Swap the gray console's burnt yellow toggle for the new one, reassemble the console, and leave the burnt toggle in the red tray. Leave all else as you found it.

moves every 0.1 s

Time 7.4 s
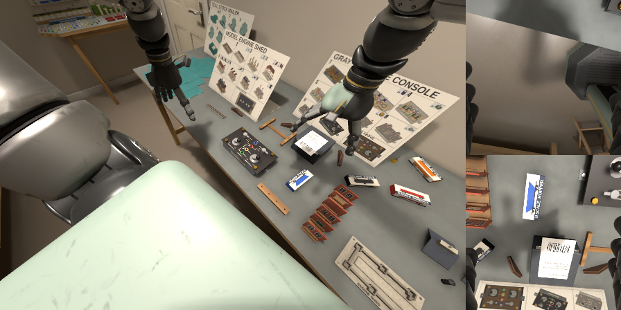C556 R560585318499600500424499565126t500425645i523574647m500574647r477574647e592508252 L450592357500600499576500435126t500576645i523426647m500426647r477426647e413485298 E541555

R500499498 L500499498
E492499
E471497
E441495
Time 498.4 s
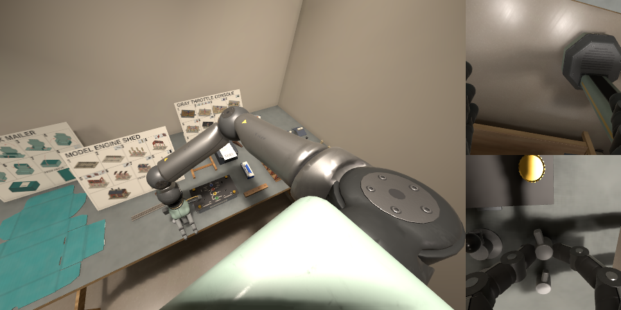C549 R445684311500600500546500411012t500485644i523588640m500515646r477589640e502574339 L363595213501600500582500558126t500576645i523426647m500426647r477426647e412488162 E466549

R508463506500501500500i500496502r500497502
R514462512499502500500i500495503r500499501
R525473523499503499500
R534487533499504499500
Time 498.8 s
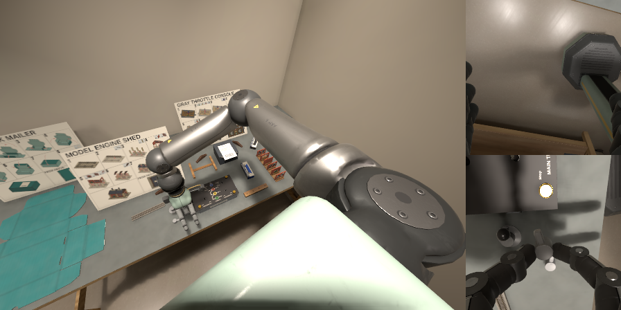C549 R451668318500600500543500410012t500485644i523583643m500515646r477587641e511565345 L363595213501600500582499558126t500576645i523426647m500426647r477426647e412488162 E466549

R538496538499504499500r500502499e542490516
R539499538499504500500e542492513
R538499537499504499500e542495510
R539499538499504499500e539496508
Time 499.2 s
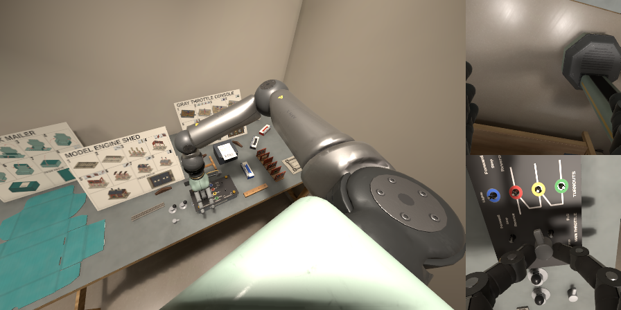C549 R467667334500600499538499407012t500485644i523581644m500515646r477588641e529562351 L363595213501600500582500558126t500576645i523426647m500426647r477426647e412488162 E466549

R539500538499504499500e539496505 Le497501502
R537500536500504500500e537497503
R530503528500503500500e526497501
R522506520500503499500e515502500
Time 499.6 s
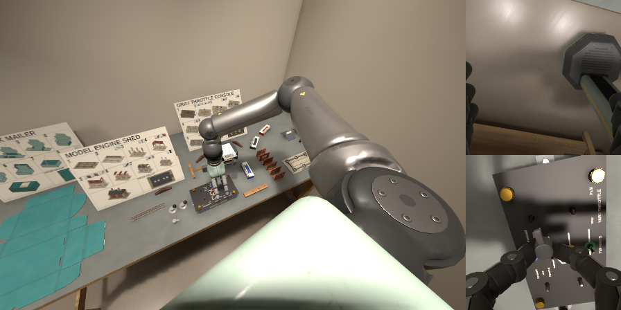C549 R480667348501600498533498406012t500485644i523581644m500515646r477588641e545561353 L363595213501600500582500558126t500576645i523426647m500426647r477426647e411488162 E466549

R510503511e506503500
R504501503500500500500e502501500
hold
hold
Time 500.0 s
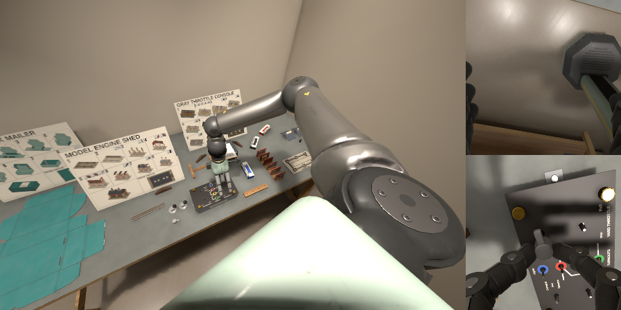C549 R484668352501600497531497405012t500485644i523581644m500515646r477588641e547561353 L363595213501600500582500558126t500576645i523426647m500426647r477426647e411488162 E466549

R499503499500506500500
R496507499500511500500
R497507499500508500500
R499506499
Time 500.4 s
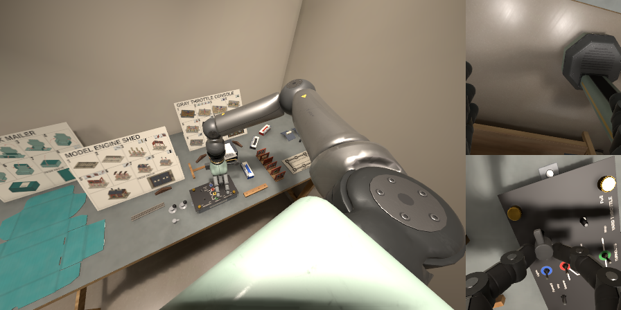C549 R483670352501600497522497402012t500485644i523581644m500515646r477588641e546563353 L363595213501600500582500558126t500576645i523426647m500426647r477426647e411488162 E466549

R500505499
R501505499
hold
hold
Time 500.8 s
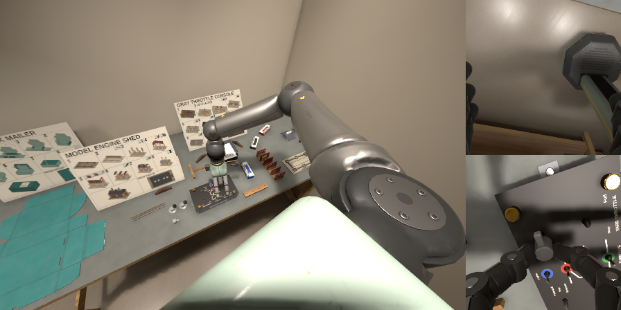C549 R482672352501600497521497402012t500485644i523581644m500514646r477588641e545564353 L363595213501600500582500558126t500576645i523426647m500426647r477426647e411488162 E466549

hold
R502498500
R502495500
hold
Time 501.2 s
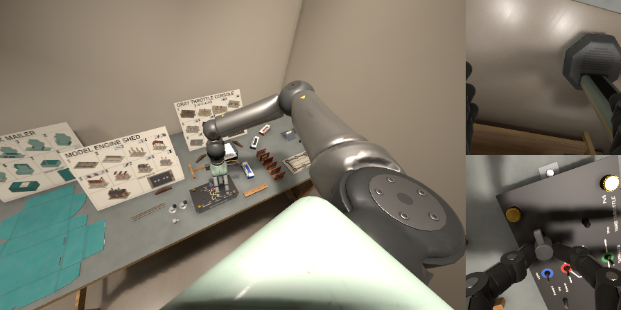C549 R483672352501600497521497402012t500485644i523581644m500515646r477588641e546563353 L363595213501600500582500558126t500576645i523426647m500426647r477426647e411488162 E466549

R501500499
R501503499
R501504499
hold
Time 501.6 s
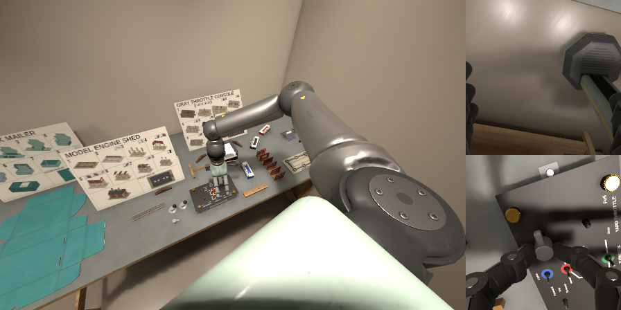C549 R483672352501600497521497402012t500485644i523581644m500515646r477588641e545564353 L363595213501600500582500558126t500576645i523426647m500426647r477426647e411488162 E466549

hold
hold
R502498500
R502495500
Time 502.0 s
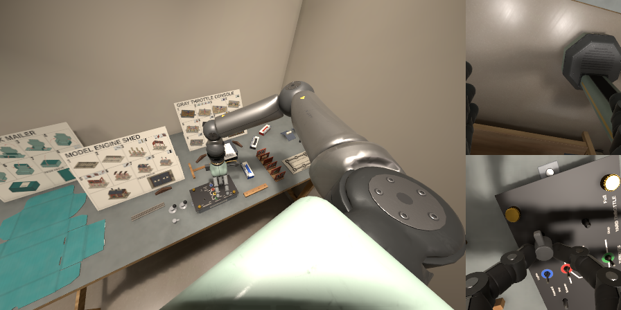C549 R483672352501600497521497402012t500485644i523581644m500515646r477588641e545564353 L363595213501600500582500558126t500576645i523426647m500426647r477426647e411488162 E466549

hold
R501500499
R501503499
R501504500
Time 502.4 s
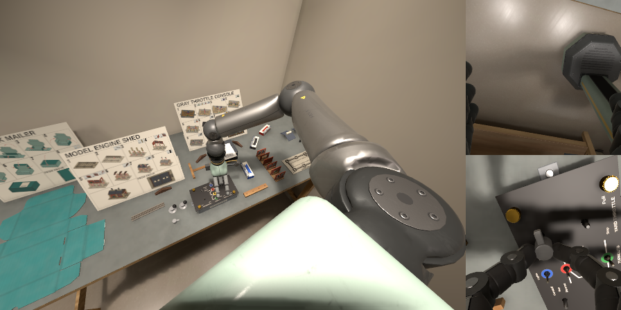C549 R483672352501600497521497402012t500485644i523581644m500515646r477588641e546564353 L363595213501600500582500558126t500576645i523426647m500426647r477426647e411488162 E466549

hold
hold
hold
R501498500
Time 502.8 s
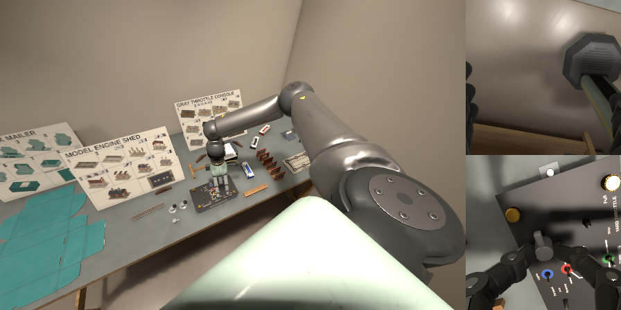C549 R483672352501600497521497402012t500485644i523581644m500515646r477588641e545564353 L363595213501600500582500558126t500576645i523426647m500426647r477426647e411488162 E466549

R501495500
hold
R502500499
R502503499
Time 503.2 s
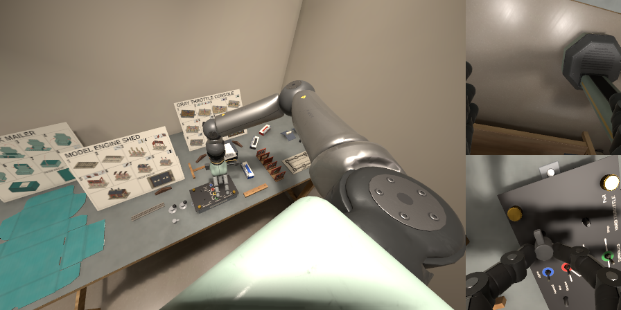C549 R483671352501600497521497402012t500485644i523581644m500515646r477588641e546564352 L363595213501600500582500558126t500576645i523426647m500426647r477426647e411488162 E466549

R501504499
hold
R501502500
R502502500
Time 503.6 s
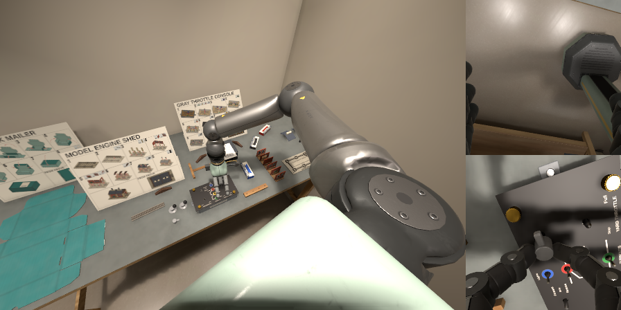C549 R483672352501600497521497402012t500485644i523581644m500515646r477588641e545564353 L363595213501600500582500558126t500576645i523426647m500426647r477426647e411488162 E466549

hold
hold
R502504500501501500500
R502506499502501500500
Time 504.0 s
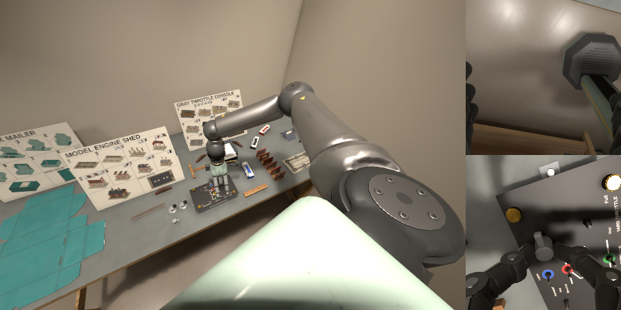C549 R483672352501600497521497402012t500485644i523581644m500515646r477588641e545564353 L363595213501600500582500558126t500576645i523426647m500426647r477426647e411488162 E466549

R502507499502500501500
R501506499502500501500
hold
hold
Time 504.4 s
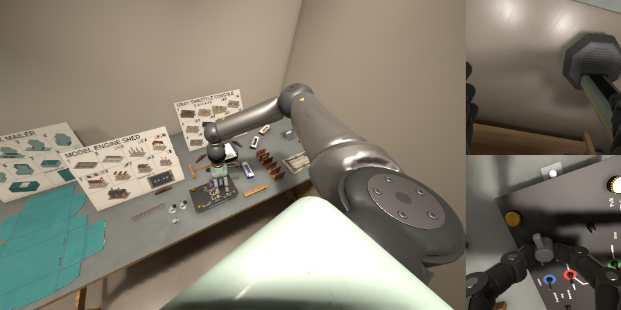C549 R483674353500600500520500402011t500486644i523581644m500514645r477588641e545565353 L363595213501600500582500558126t500576645i523426647m500426647r477426647e411488162 E466549

R501503499
hold
hold
R501501498
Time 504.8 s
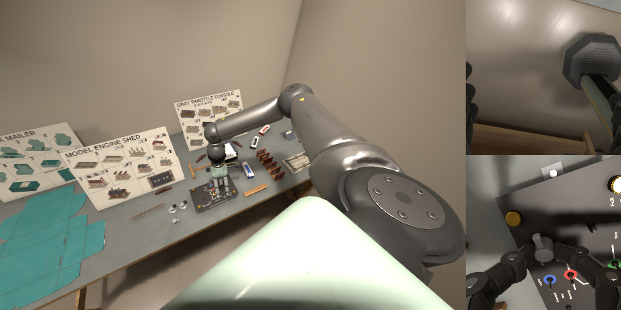C549 R483674353500600500520500402011t500485644i523581644m500514646r477588641e545565353 L363595213501600500582500558126t500576645i523426647m500426647r477426647e411488162 E466549

R501499498
R501498499
R501496499
hold
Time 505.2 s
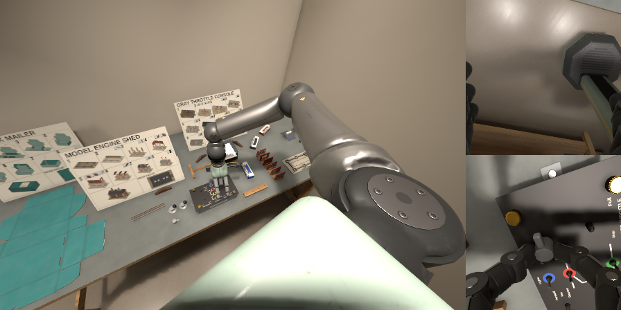C549 R483673352500600500520500402012t500485644i523581644m500514646r477588641e546565352 L363595213501600500582500558126t500576645i523426647m500426647r477426647e411488162 E466549

hold
hold
hold
R500499500
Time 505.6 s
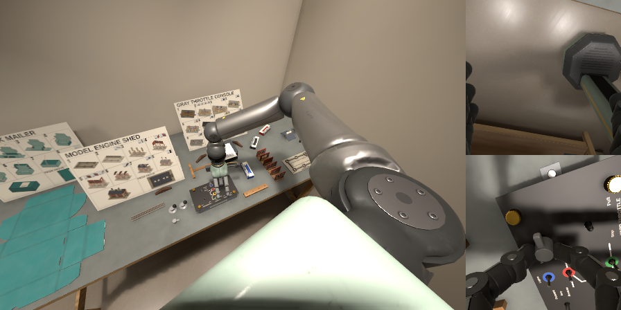C549 R483673352500600500520500402012t500485644i523581644m500514646r477588641e546565353 L363595213501600500582500558126t500576645i523426647m500426647r477426647e411488162 E466549

R500498500
R501498499
hold
hold
hold
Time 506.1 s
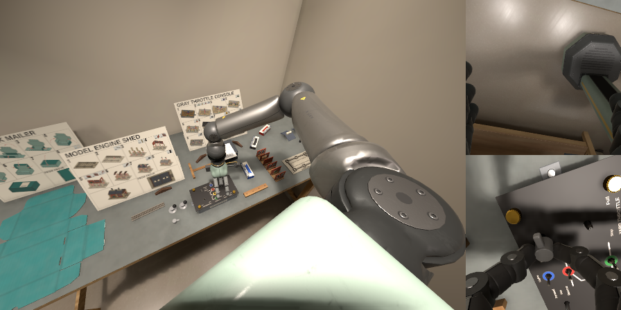C549 R483673352500600500520500402012t500485644i523581644m500514646r477588641e546565353 L363595213501600500582500558126t500576645i523426647m500426647r477426647e411488162 E466549

R501496500
R501493500
hold
hold
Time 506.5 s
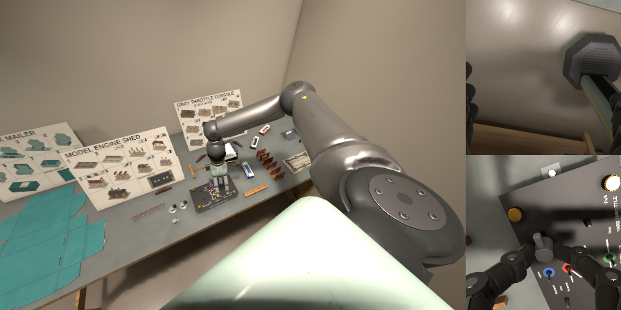C549 R483671352500600500520500402012t500485644i523581644m500514646r477588641e546564353 L363595213501600500582500558126t500576645i523426647m500426647r477426647e411488162 E466549

R501502499
R501505499
R501507500
R501506500
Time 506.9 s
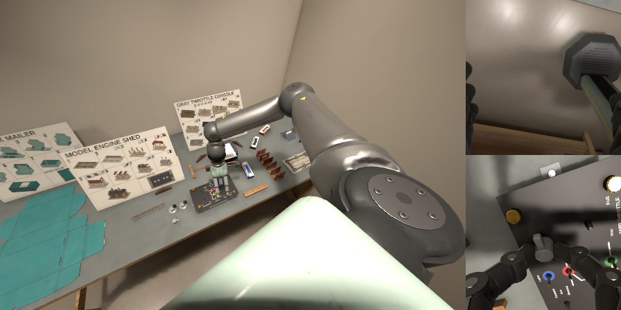C549 R483673352500600500520500402012t500485644i523581644m500514646r477588641e546565353 L363595213501600500582500558126t500576645i523426647m500426647r477426647e411488162 E466549

R502507499
R501506499
hold
hold
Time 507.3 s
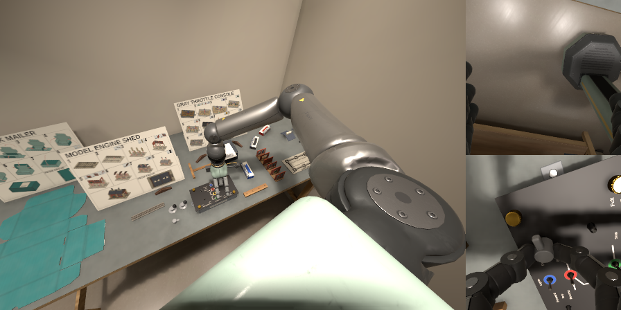C549 R483675353500600501520501402011t500485644i523581644m500514645r477588641e545566353 L363595213501600500582500558126t500576645i523426647m500426647r477426647e411488162 E466549

hold
R501502499e498499500
R501499498e499498500
R501497498e500498500
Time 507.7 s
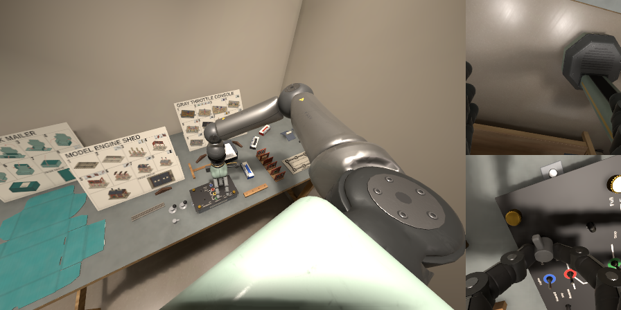C549 R483675352500600500520500402011t500485644i523581644m500514646r477588641e545565353 L363595213501600500582500558126t500576645i523426647m500426647r477426647e411488162 E466549

R501496499e500498500
Re500498500
R501498499
hold
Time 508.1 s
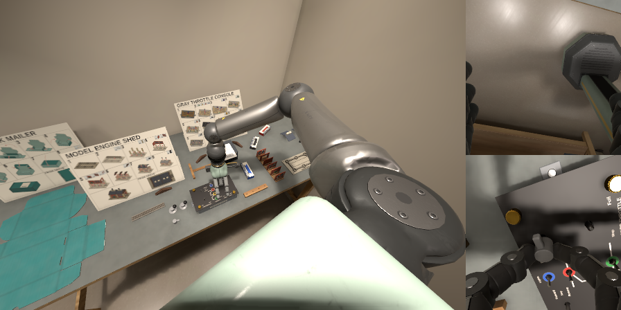C549 R483674352500600500520500402012t500485644i523581644m500514646r477588641e546565352 L363596213501600500582500558126t500576645i523426647m500426647r477426647e411488162 E466549

hold
R501499500
R501498500
hold
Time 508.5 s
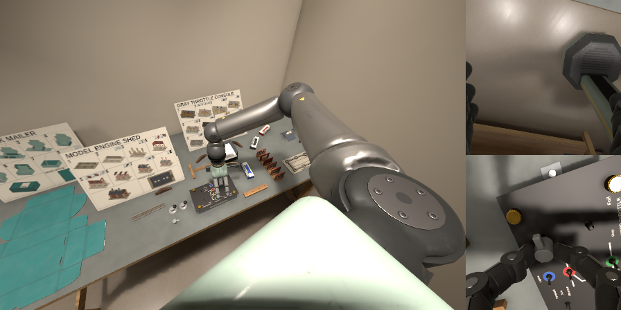C549 R483674352500600500520500402012t500485644i523581644m500514646r477588641e546565352 L363596213501600500582500558126t500576645i523426647m500426647r477426647e411488162 E466549

hold
hold
R501496499
R501493499
hold
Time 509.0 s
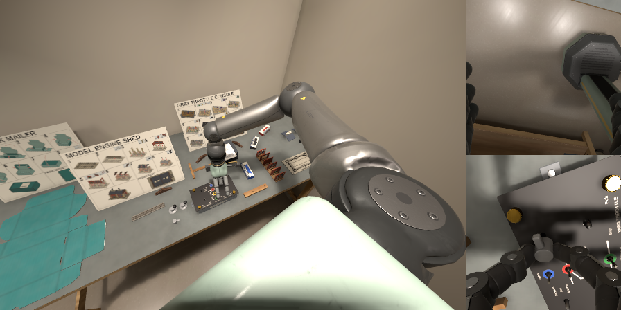C549 R483672352500600500520500402012t500485644i523581644m500514646r477588641e546564353 L363596213501600500582500558126t500576645i523426647m500426647r477426647e411488162 E466549

hold
R501503500
R501506500
R501507499
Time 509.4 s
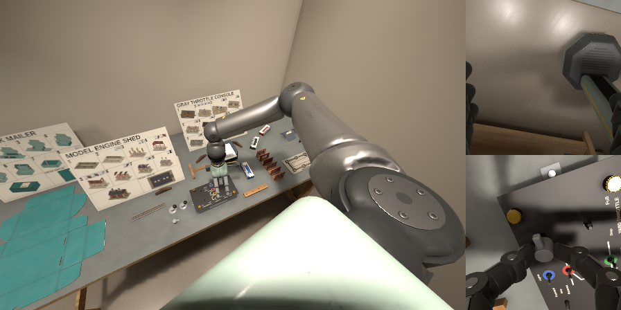C549 R483673352500600500520500402012t500485644i523581644m500514646r477588641e546565353 L363596213501600500582500558126t500576645i523426647m500426647r477426647e411488162 E466549

R501506499
R501506499
R501506499
hold
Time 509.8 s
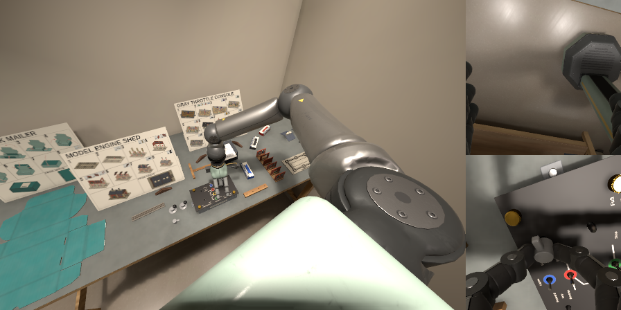C549 R483676353500600500520500402011t500485644i523581644m500514645r477588641e545566353 L363596213501600500582500558126t500576645i523426647m500426647r477426647e411488162 E466549

hold
hold
R502501499
R502499499
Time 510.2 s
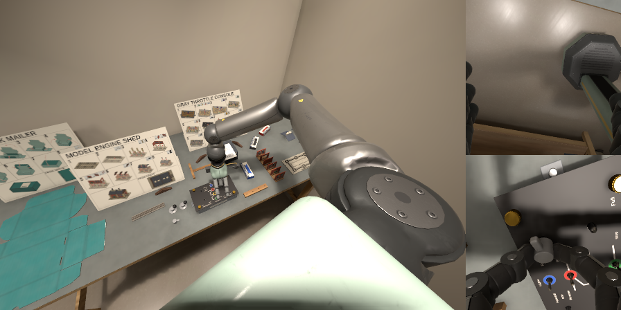C549 R483676353500600500520500402011t500485644i523581644m500514645r477588641e545566353 L363596213501600500582500558126t500576645i523426647m500426647r477426647e411488162 E466549

R502498499
R501496499
R501496499
hold
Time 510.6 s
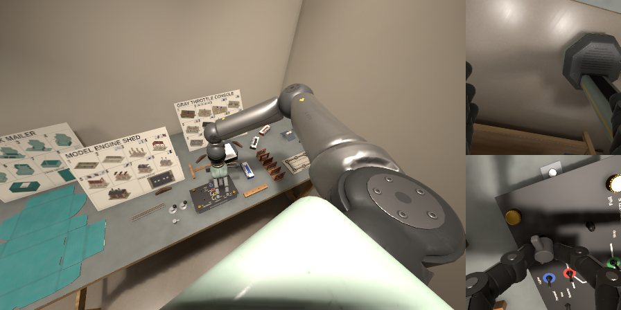C549 R483674352500600500520500402011t500485644i523581644m500514646r477588641e546566352 L363596213501600500582500558126t500576645i523426647m500426647r477426647e411488162 E466549

hold
hold
hold
R501499500
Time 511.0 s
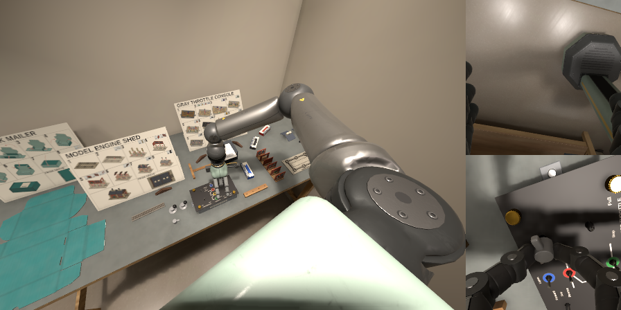C549 R483674352500600500520500402011t500485644i523581644m500514646r477588641e546566352 L363596213501600500582500558126t500576645i523426647m500426647r477426647e411488162 E466549

hold
R501498499
hold
hold
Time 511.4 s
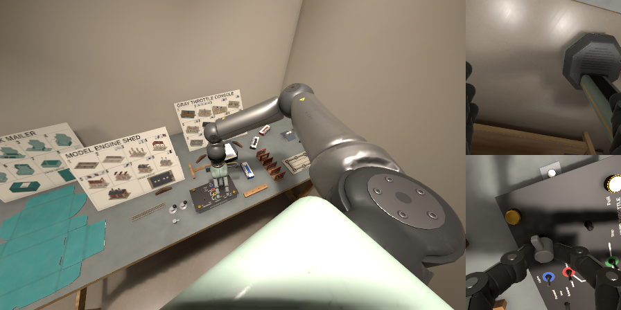C549 R483674352500600500520500402011t500485644i523581644m500514646r477588641e546565352 L363596213501600500582500558126t500576645i523426647m500426647r477426647e411488162 E466549

R502500500499500504500
R503500500497499507500
R504499500496499509500
R504499501496499510500
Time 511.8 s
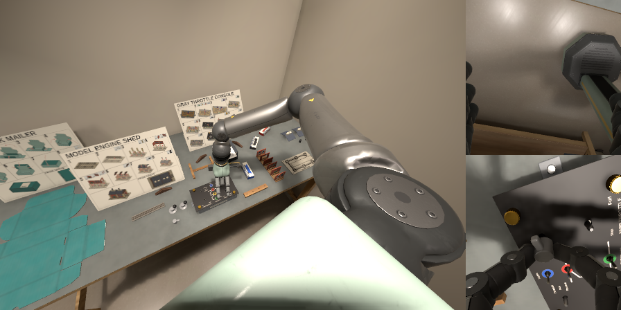C549 R483674352490599496521498402011t500485644i523581644m500514646r477588641e553566352 L363596213501600500582500558126t500576645i523426647m500426647r477426647e411488162 E466549

R504500501495499511500
R503500500495499512500
R503500500496499512500
R503499500496499510500
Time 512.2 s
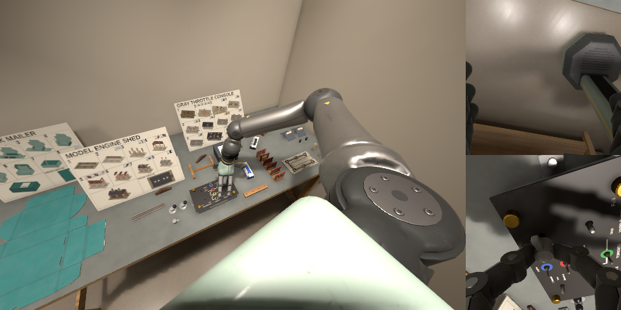C549 R484674353473596489524495403011t500485644i523581644m500514646r477588641e565568350 L363596213501600500582500558126t500576645i523426647m500426647r477426647e411488162 E466549

R503499500497499506500
hold
hold
hold
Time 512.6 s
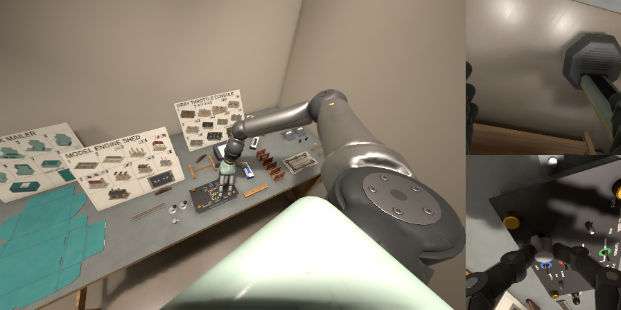C549 R484674353470595487524494403011t500485644i523581644m500514646r477588641e568568349 L363596213501600500582500558126t500576645i523426647m500426647r477426647e411488162 E466549

hold
hold
R500500499
hold
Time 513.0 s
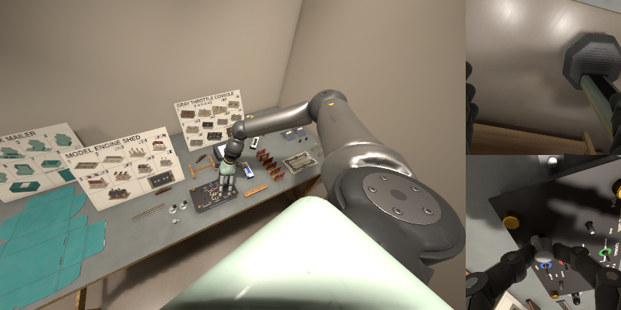C549 R484674353470595487524494403011t500485644i523581644m500514646r477588641e568568349 L363596213501600500582500558126t500576645i523426647m500426647r477426647e411488162 E466549

R500501499
R500501499
R500501499
R501502500
